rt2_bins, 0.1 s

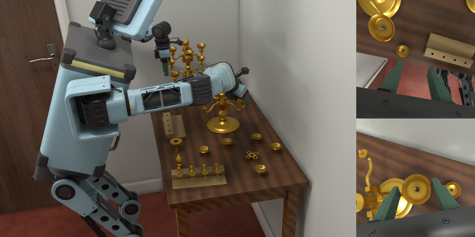R 635 122 176, 45 35 -82, 55 -83 -5, 59. L 338 419 232, 0 0 -100, 0 -100 0, 45. Base. Camera 179 -1474 1055, 9 86 -50, 99 -15 -8

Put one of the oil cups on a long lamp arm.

0 128 128 128 128 128 128 110 128 128 128 128 128 128 152 128 128 128
